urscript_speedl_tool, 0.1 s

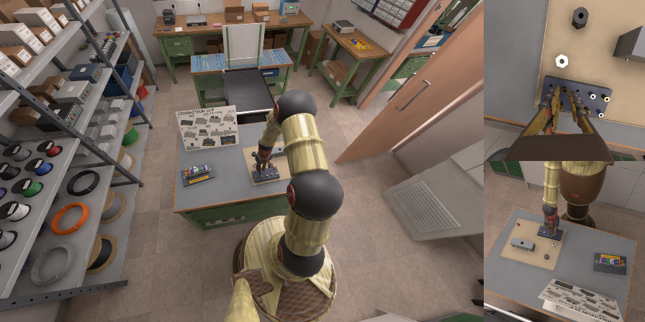R 132 954 533, 0 100 -1, 89 0 46, 20. Base. Camera 1028, 0 85 53, 100 0 0

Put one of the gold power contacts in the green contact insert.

speedl(in_tool([0.002, -0.002, 0.032, 0.00, 0.00, 0.00]), a=5)
rq_move(241)
set_base([0.000, 0.000, 0.00])
